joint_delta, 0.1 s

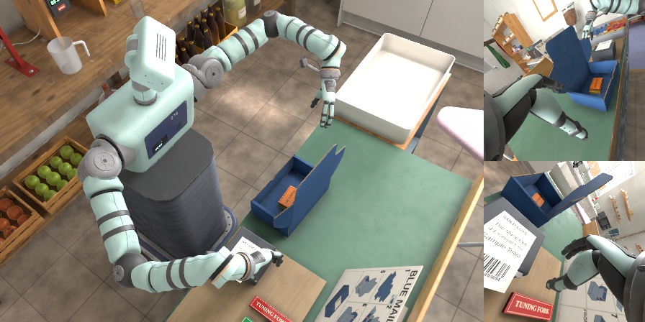R joints 68 45 -21 82 112 -100 -12, 617 -171 139, 20 2 -98, 25 97 8, 56, tips 13 5 105, 18 73 105, 4 73 105. L joints 35 94 -10 101 150 -74 4, 474 328 194, -11 -35 -93, -77 62 -14, 81, tips 13 10 103, 18 -89 104, 4 -89 105. Torso joints 190. Base. Camera 842 -472 1175, -38 43 -82, 80 60 -6

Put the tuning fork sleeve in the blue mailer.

R545471508358543452349501t500500500i500500500m499500500 L500500500500501500500500t500500500i500500500m500500500 B500500500
